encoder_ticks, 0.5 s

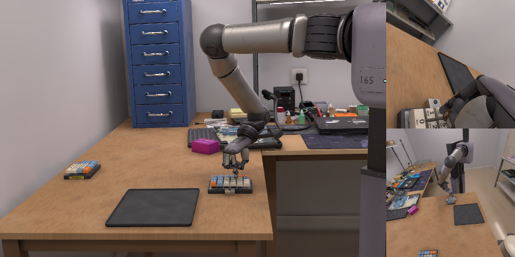R joints 101 63 -46 113 -74 88 3, 133 -409 50, 21 10 -97, 98 -6 21, 0, tips 18 37 67, 15 40 104, 5 37 63, -9 34 55. Torso joints 809. Base. Camera 1040 461 464, -64 -74 -21, -75 66 -5
3198,2768,1523,3332,1204,3054,2087,0,18,37,67,15,40,104,5,37,63,-9,34,55,809,0,0,2048

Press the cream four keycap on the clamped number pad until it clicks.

3192,2779,1546,3310,1206,3032,2094,0,18,37,67,14,40,105,5,36,63,-9,34,56,810,0,0,2048
